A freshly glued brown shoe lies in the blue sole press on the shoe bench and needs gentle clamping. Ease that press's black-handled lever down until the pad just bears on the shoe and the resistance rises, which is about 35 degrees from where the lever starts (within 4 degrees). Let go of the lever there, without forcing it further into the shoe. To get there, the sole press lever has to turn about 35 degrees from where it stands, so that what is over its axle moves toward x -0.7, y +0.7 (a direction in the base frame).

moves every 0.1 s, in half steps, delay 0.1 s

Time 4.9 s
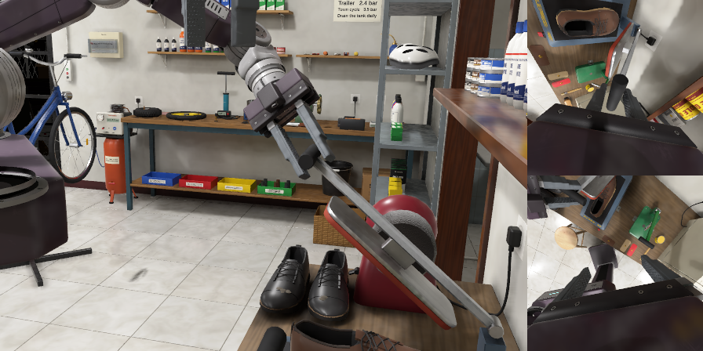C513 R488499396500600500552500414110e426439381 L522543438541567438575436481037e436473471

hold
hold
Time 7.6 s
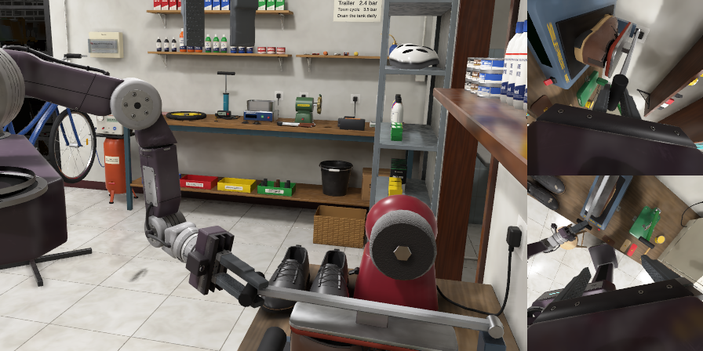C513 R488499396500600500552500414110e426439381 L502598443570517431519402495023e442524486

hold
L498500499500500500540
L498500499500500500540
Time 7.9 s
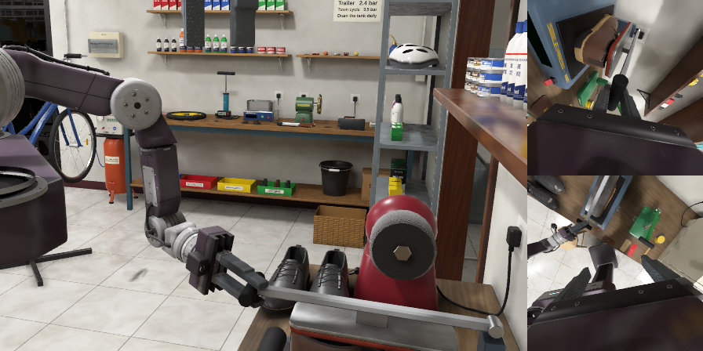C513 R488499396500600500552500414110e426439381 L502598443570517431519402495023e442524486

L498500499500500500540
L498498499500500500524
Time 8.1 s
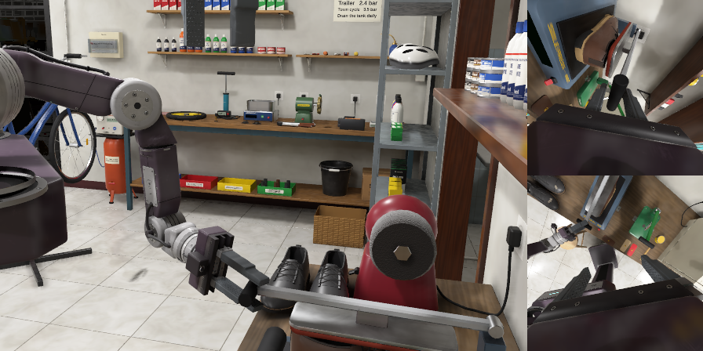C513 R488499396500600500552500414110e426439381 L502598443570517431519402495063e442525486

hold
hold
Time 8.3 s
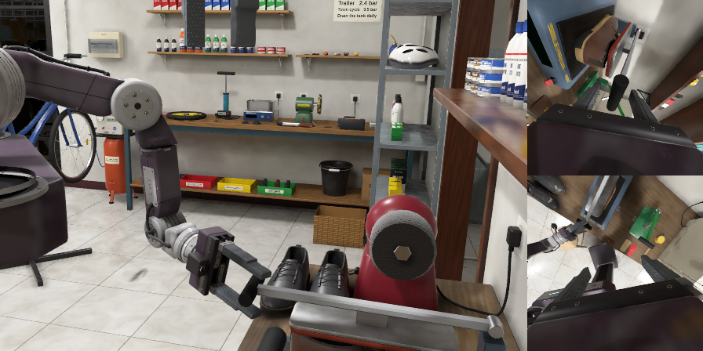C513 R488499396500600500552500414110e426439381 L502599443570517431519402495063e442525486

hold
hold
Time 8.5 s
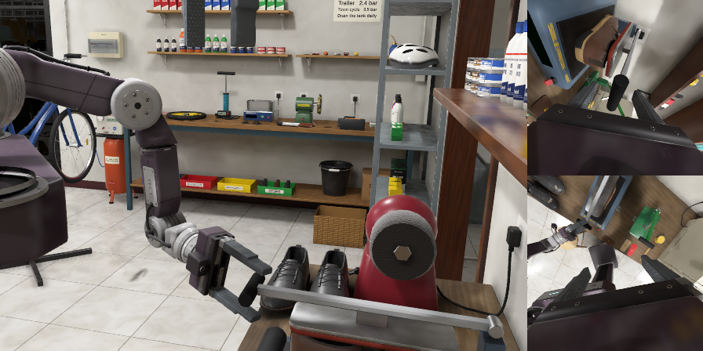C513 R488499396500600500552500414110e426439381 L502598443570517431519402495077e442524486

L489496509
L475492524
L460484539
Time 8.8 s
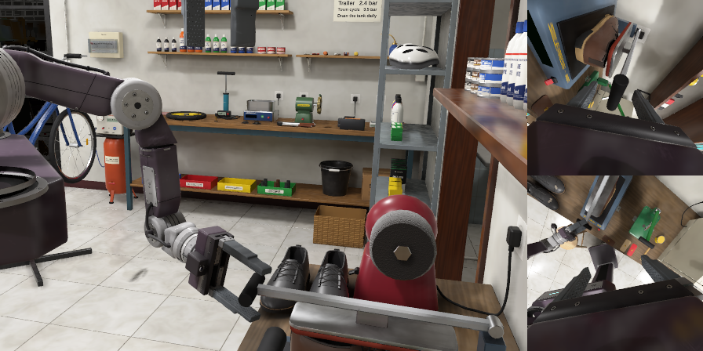C513 R488499396500600500552500414110e426439381 L502598444570517431519402495077e442524486

L449478548
L446472554
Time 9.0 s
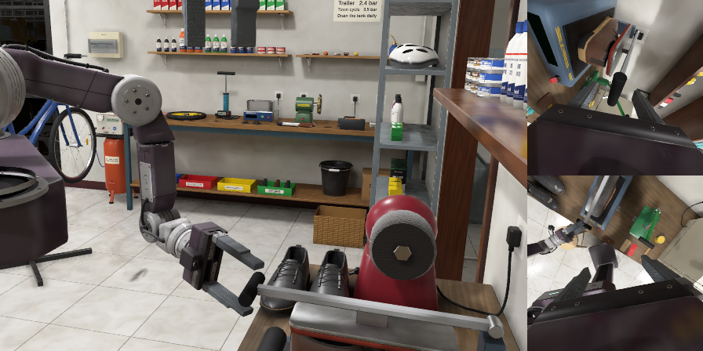C513 R488499396500600500552500414110e427439381 L497596449570517431519402495077e439521494

L446468554
L450466546
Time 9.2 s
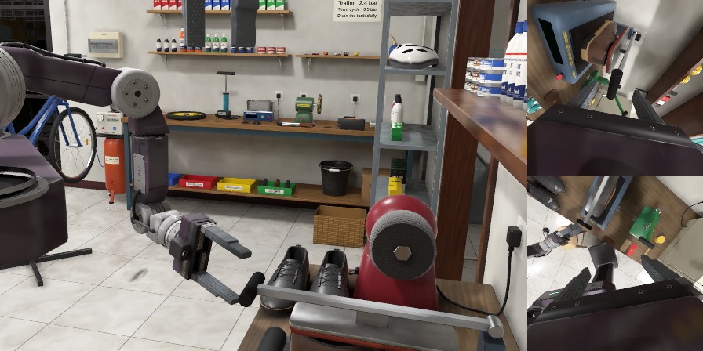C513 R488499396500600500552500414110e427439381 L491593455570517431519402495077e436517500

L456464540
L470472527
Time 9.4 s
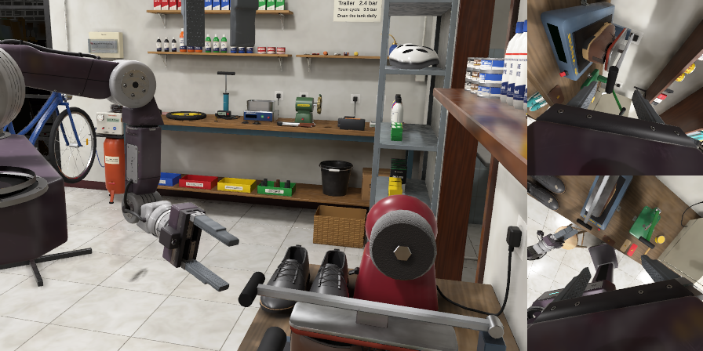C513 R488499397500600500552500414110e427439381 L487591459570517431519402495077e434516502

L484486512
L496496501
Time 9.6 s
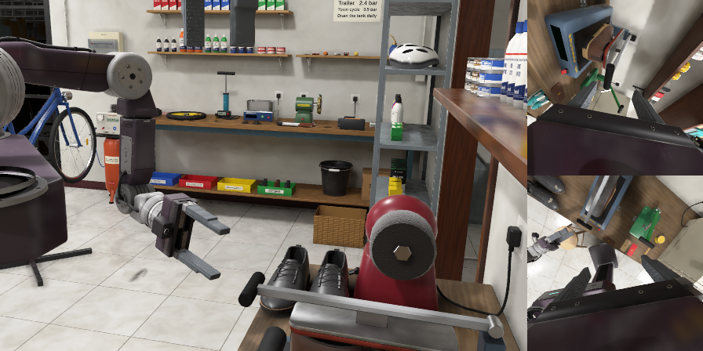C513 R488499397500600500552500414110e427439381 L483588462570517431519402495077e432512506

hold
hold
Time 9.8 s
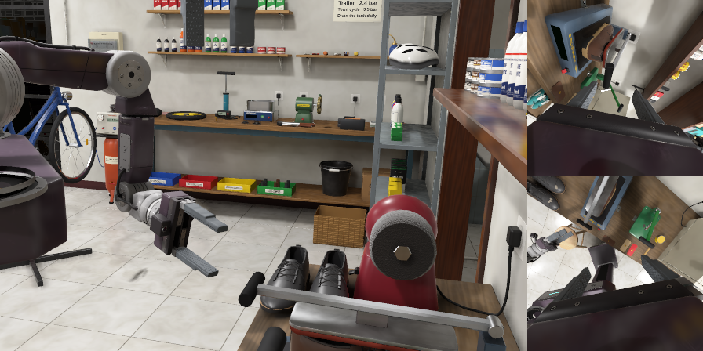C513 R488499396500600500552500414110e426439381 L483587462570517431519402495077e432512506

hold
hold
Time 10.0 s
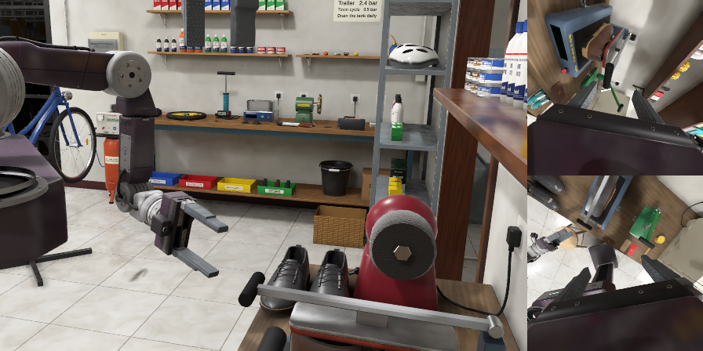C513 R488499396500600500552500414110e426439381 L483587462570517431519402495077e432512506

hold
hold
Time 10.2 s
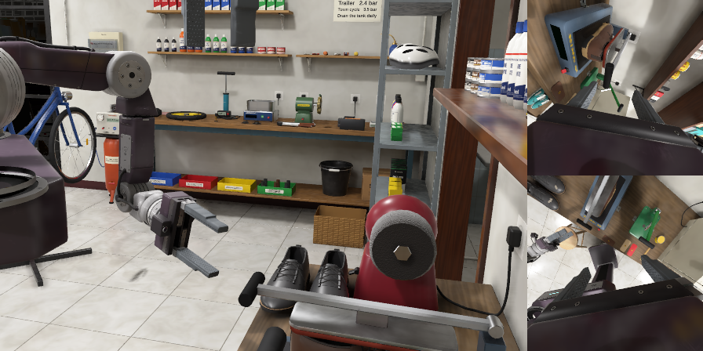C513 R488499396500600500552500414110e426439381 L483587462570517431519402495077e432512506

hold
hold
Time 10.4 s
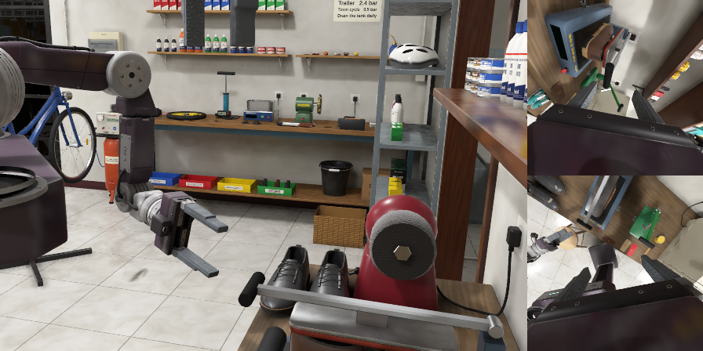C513 R488499396500600500552500414110e426439381 L483587462570517431519402495077e432512506

hold
hold
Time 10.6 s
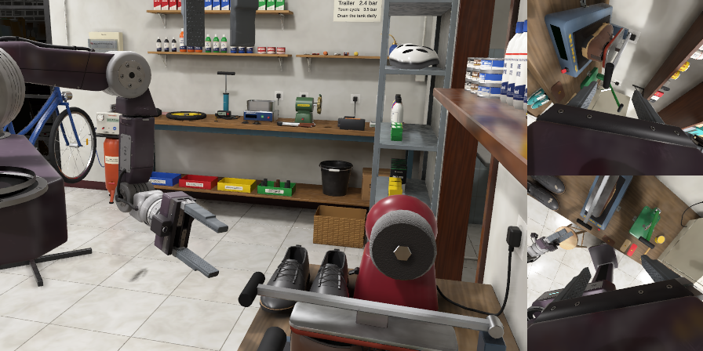C513 R488499396500600500552500414110e426439381 L483587462570517431519402495077e432512506

done
